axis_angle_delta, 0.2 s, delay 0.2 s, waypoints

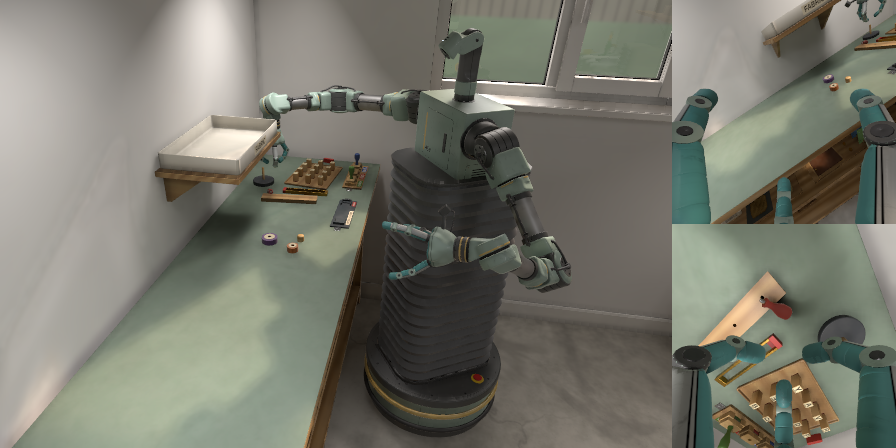R 513 -515 127, 1 1 -100, -10 -99 -1, 42, tips 0 -29 133, 25 14 133, -25 14 132. L 408 358 240, 68 -71 -18, -71 -70 4, 142, tips 0 82 147, 71 -41 147, -71 -41 147. Base. Camera 924 1297 875, -31 -82 -48, -94 34 2

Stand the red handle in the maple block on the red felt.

right position: 0.5 -0.2 -2.0; rotation: 0.06 -0.06 1.00 13.2; gripper: 4.1; thumb: 0.0 0.0 0.0; index: 0.0 0.0 0.0; middle: 0.0 0.0 0.0
left position: 0.0 0.0 0.0
base: 0.0 0.0 0.0
